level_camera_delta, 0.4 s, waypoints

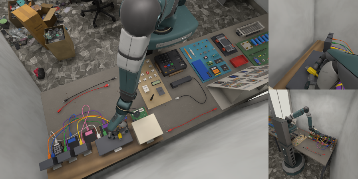R -48 740 43, 28 78 -56, -90 0 -44, 8, tips 18 31 106, 18 64 108, 7 43 73. Base. Camera 1690, 3 93 38, 100 -3 0

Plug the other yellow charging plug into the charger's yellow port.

R500493499504534459500t500500500i500499499m500500501 B500500500
